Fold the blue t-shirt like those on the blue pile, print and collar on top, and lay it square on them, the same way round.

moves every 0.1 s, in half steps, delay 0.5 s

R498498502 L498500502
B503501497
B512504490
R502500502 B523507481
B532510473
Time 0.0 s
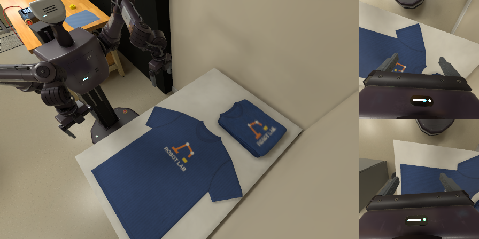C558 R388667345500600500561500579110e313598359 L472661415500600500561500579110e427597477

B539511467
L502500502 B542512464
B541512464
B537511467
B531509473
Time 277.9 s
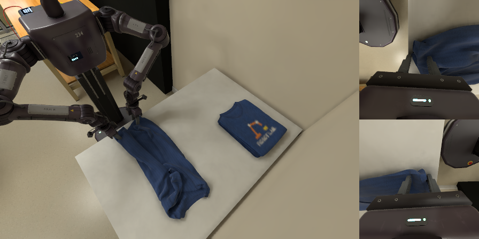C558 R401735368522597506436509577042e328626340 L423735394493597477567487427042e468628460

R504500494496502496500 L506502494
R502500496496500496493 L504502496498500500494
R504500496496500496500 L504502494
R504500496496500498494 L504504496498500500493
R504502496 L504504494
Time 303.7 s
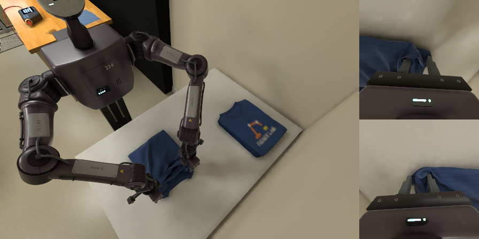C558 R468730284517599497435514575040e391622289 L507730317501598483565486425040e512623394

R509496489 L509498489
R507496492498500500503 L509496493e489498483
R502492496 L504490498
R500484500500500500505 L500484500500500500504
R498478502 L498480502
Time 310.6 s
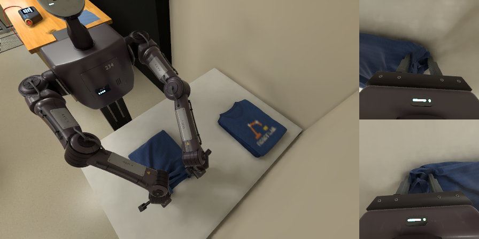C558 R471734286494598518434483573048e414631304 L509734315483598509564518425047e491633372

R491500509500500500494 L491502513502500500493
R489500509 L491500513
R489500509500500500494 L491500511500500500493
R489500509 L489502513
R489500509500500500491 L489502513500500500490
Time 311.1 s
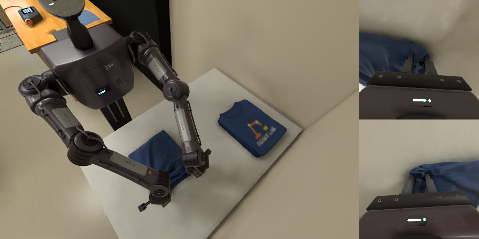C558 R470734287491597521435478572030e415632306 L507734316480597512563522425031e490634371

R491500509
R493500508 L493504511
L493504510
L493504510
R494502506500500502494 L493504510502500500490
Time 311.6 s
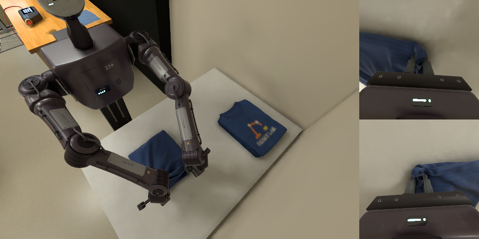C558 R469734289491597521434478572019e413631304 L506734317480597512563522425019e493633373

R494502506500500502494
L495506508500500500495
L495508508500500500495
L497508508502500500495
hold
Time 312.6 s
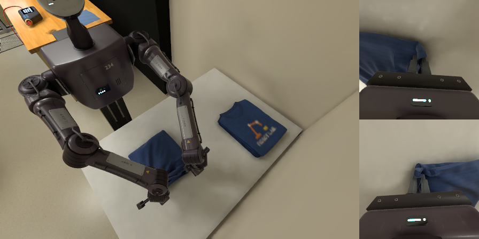C558 R468734289490597521435478572008e413631303 L506733318480597512563523426010e494632374

hold
R496496506 L495502508500500498500
R496490506498500498500 L495496508498500498500
R496486504498502498500 L495488510
R496480504498502498500 L495482508498498498500
R496476506496502498500 L495478508496498496500
R494472504496502498500 L495472508496498496500
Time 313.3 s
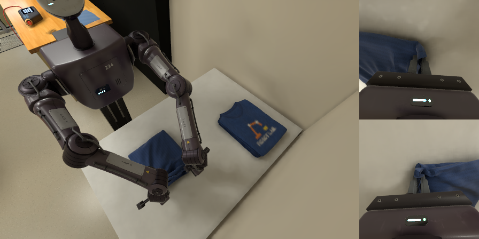C558 R468734289490597521435478572008e413631303 L505733318480597513563523426010e493632373

R496470504496500496500e489474489 L495468508496498498500
R496470506496500496500 L496466506496498496500
R494468506494500496500 L495466508494500496500
R494466506494500496500 L493466508494500496500e517472515
R493466508496500496500 L493468510494500496500
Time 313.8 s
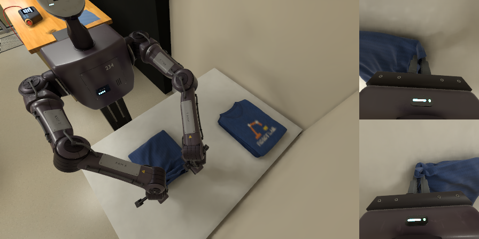C558 R467729290493598519435481574007e409627299 L505729319483598510564519426009e499628378

R491468507494500496500 L493466510494500496500
R491468507494500496500 L493466510494500496500
R491468507494500494500 L493466510496500496500
R491470509494500496500 L493468511496500496500
R491470509496500496500 L491470511494500496500
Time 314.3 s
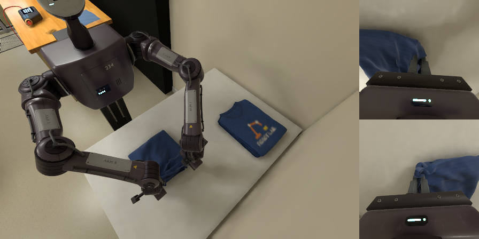C558 R467720291497599514435487574007e402619295 L504720320487599505565513425009e506620385

R489472509496500496500 L491470511494500496500
R489474509494500496500 L493474511496500496500
R491478509496500496500 L493476510496500496500
R493480508496500498500 L493478508496500498500
R494484506496500498500 L493484508496500498500
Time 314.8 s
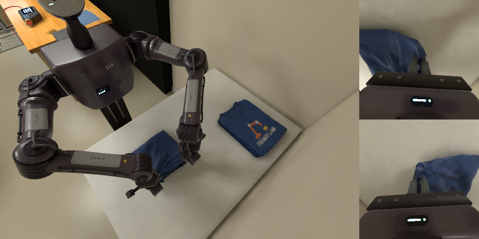C558 R465712292501600509434494575007e395613291 L502711322491600500565506425009e510614391

R494486506 L495488508
R496492504 L498492504
L498496502
hold
hold
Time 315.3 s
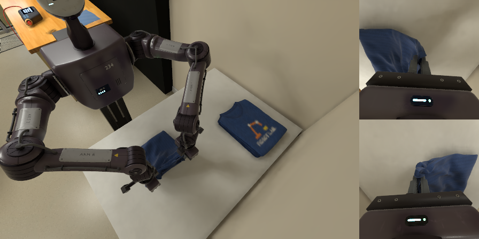C558 R463706294504600505434499575007e390610289 L500705325494600496565501424009e513610397

hold
R496490506498500498500 L496492506
R493484508 L493484508498500498500
R491478509496500498500 L491478511
R489476511 L489474513498500496500
R489472511498500498500 L489470513496500496500
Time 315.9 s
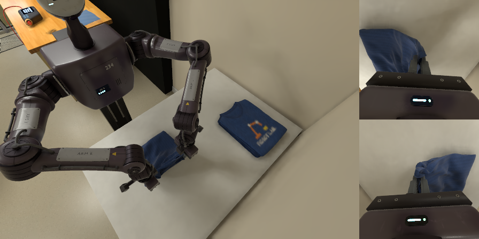C558 R462705295505600505434500575007e389609289 L500704325494600496566500425009e514610398

R489470511496500496500 L489468513
R489466513 L489466513498500498500
R487464515496500498500 L489462513496500496500e499476512
R487462513496500498500e486476503 L487462515496500496500e495464512
R487458515496500496500 L487458517496500496500e493460513
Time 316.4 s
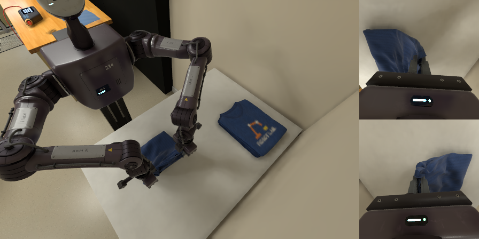C558 R461701296506600503434502575007e386607288 L499699327496600494566498425009e514607401

R487456515496500496500 L487456517496500496500e495468514
R487456513496500496500 L487454515496498496500e497474516
R487456513496500498500e487470507 L489452513496500496500e491468513
R489454513494500498500e489460513 L489452513496500496500e489460515
R489452511494500496500e487464511 L489452515496500496500e489464515
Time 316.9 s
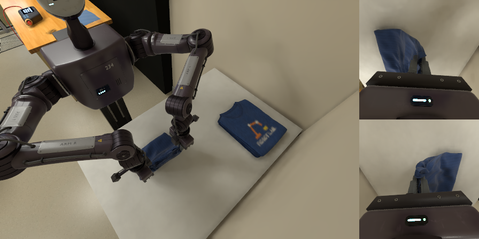C558 R458692299509600500434506575007e381602288 L496690330499600491565494425009e515601405

R489452511496500496500e483464513 L489450515496500496500e487464517
R489452509494500496500e485460517 L489450511496500494500e483460517
R491452509492500495500e485468515 L491450509494500494500e485466517
R491452509494500494500e483476511 L491452509494500494500e489474517
R493452508494500494500 L493452510494500494500e484470519
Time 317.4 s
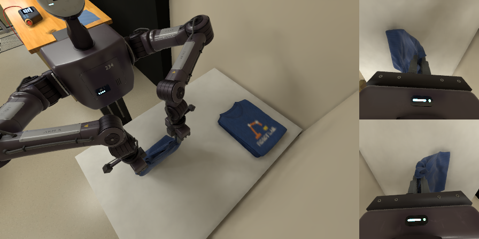C558 R455680303513599496434511575007e376593290 L493678334503599488565489425009e513591411

R494454506494500496500e485472515 L493452510494500494500e480464521
R492456505494500496500e484466521 L493454510494500494500e482470519
R493456508492500495500e485472517 L493456508494498494500
R494458506494500496500e487482511 L493458508494500494500
R496462504494500496500e489484509 L496460506494500496500e485478515
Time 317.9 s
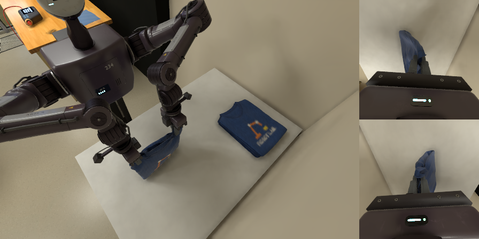C558 R453667305517598491435518574007e370584293 L490664337508598483564482426009e510581417

R496466504494500496500e489480515 L498464504496500496500e479472516
R496468504496500496500e488478519 L498468506496500496500e481478513
R496470504496500496500e491480517 L496470506496500496500
R498476504496500498500e495486512 L496474504496500496500
R498482502496500498500 L498480502
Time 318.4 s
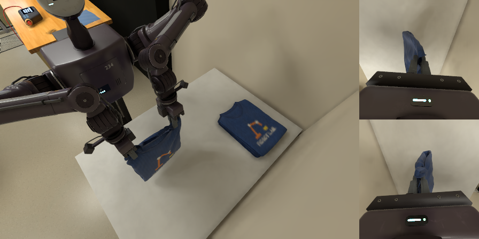C558 R451655307522597486436525573007e365577298 L489652339514597478563475427009e505574423

R498488500 L500488502
hold
hold
hold
hold
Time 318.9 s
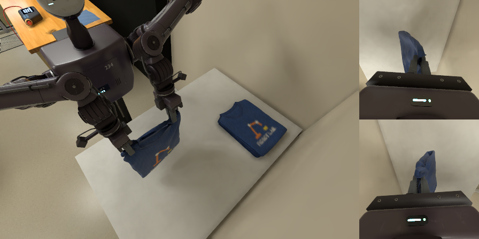C558 R451647307525595482437530572007e361572302 L488644340517595475563470428009e501569427

hold
hold
hold
hold
hold
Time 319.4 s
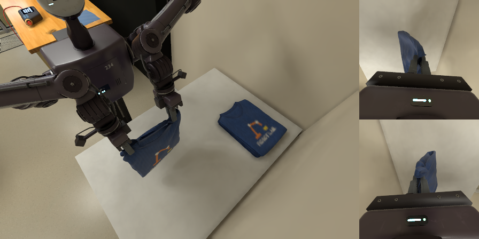C558 R451645307526595481437531572007e360571302 L488642339517595475562470428009e501568427

hold
hold
B501503503
B505511510
R502498504 B510523520
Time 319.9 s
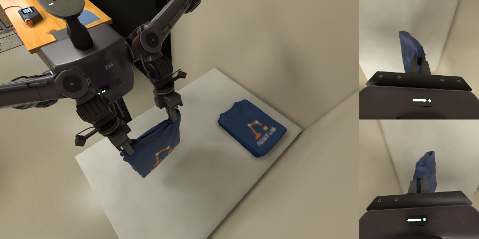C558 R451645307526595481437531572007e360571302 L488642340517595475562470428009e501568427

B515536531
B518545540
B521552546
B522556549
B522558550
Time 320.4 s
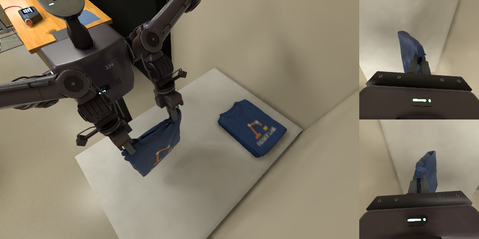C558 R453645308526595482437531571007e364571302 L490642341518595475563470429009e503568429

B521555548
B520550544
B517543539
B514534531
L492498495500498498500 B509522520
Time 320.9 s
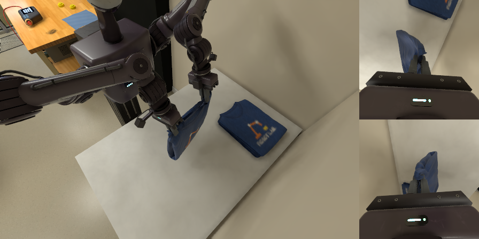C558 R495646329528595486426531560007e407571309 L527643367521595478574470439009e524569456

B504510509
L489496493
hold
hold
hold
